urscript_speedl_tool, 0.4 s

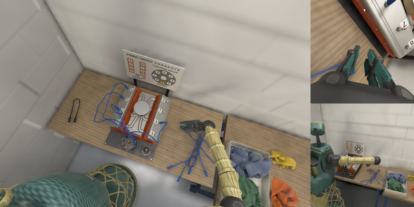R 298 1161 330, -52 81 27, -12 -38 92, 24. Base. Camera 1303, 6 91 40, 100 -6 0

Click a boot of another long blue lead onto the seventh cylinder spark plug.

speedl(in_tool([0.003, 0.003, -0.015, 0.02, -0.02, -0.03]), a=5)
rq_move(201)
set_base([0.000, 0.000, 0.000])
